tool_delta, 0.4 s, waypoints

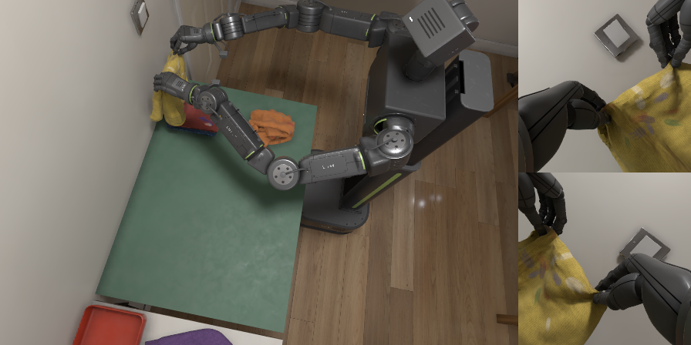R -218 859 755, -63 77 -10, -76 -64 -12, 0, tips 13 32 105, 18 44 106, 1 45 106, -11 39 102, -23 40 92. L -242 859 617, -57 77 29, 68 64 -35, 1, tips 13 -45 103, 17 -60 105, 4 -58 106, -10 -52 103, -23 -53 92. Base. Camera 1155, 6 93 36, 100 -7 0

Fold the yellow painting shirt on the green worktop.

R483519521488500500499t505539477i497476488m503491495r500500500l500501500 L497479523511498498499t505471480i500521493m500514495r500501500l500501500 B500500500
